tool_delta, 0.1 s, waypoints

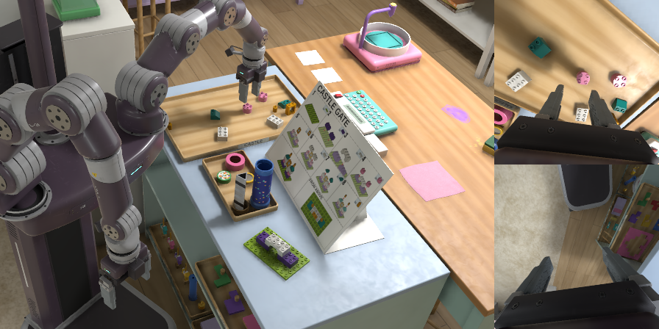R -183 1177 844, 0 100 0, 61 0 79, 94. L 99 1238 1677, -1 100 -1, 69 1 72, 49. Base. Camera 1325, 5 68 73, 100 -7 0

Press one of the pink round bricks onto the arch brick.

R499499500 L518513514499501500500 B500500500
